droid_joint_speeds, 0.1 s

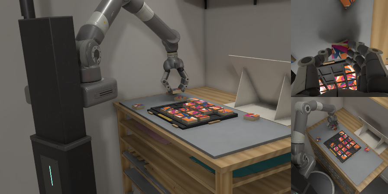R joints -16 47 -23 88 7 54 11, 688 -16 86, 5 -3 -100, 76 -65 6, 46, tips 0 -35 176, 30 33 178, 0 34 178, -30 33 178. Torso joints 827. Base. Camera -777 -998 482, 75 62 -24, 62 -78 -6

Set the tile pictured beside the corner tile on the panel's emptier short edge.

[0.26, -0.39, 0.09, 0.68, 0.01, -0.53, -0.56, 0.79, 0.000, 0.000, 0.000, 0.000, 0.000, 0.000, 0.000, 0.000, 0.000, 0.000, 0.000, 0.000, 0.000, 0.000, 0.000, 0.00]
